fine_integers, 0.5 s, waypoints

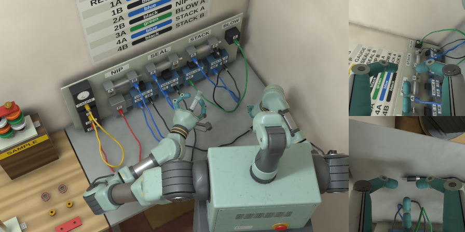R 493 -128 45, 13 10 -99, -9 99 9, 42, tips 0 -29 132, 25 14 132, -25 15 132. L 463 130 315, 90 -43 1, -29 -63 -72, 42, tips 0 29 133, 25 -14 133, -25 -15 132. Base. Camera -473 249 1761, 51 -2 -86, -5 -100 -1
49342,-12847,4543,-1265,30032,1387,4190,0,-2862,13248,2526,1429,13241,-2534,1452,13237,46340,13043,31530,-16578,11957,-20336,4201,0,2870,13258,2533,-1430,13264,-2533,-1458,13236,0,0,0

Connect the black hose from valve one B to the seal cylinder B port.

48773,-12218,1543,-2000,29989,1400,4203,0,-2928,13334,2522,1430,13259,-2492,1431,13258,46341,13039,31543,-16634,11964,-20365,3208,0,2411,13155,1842,-1077,13113,-1946,-1108,13086,3,0,2
